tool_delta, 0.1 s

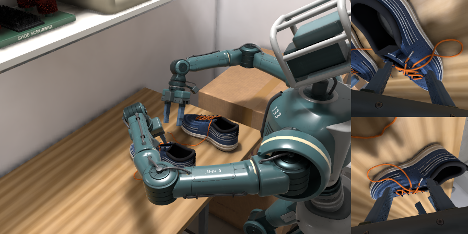R -34 771 1069, -16 85 -51, 70 -27 -66, 62. L -98 789 956, 22 90 37, -93 31 -20, 62. Base. Camera 919, -2 57 82, 100 3 0

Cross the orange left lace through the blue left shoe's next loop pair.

R486509521486511498500 L508502497518511531500 B500500500
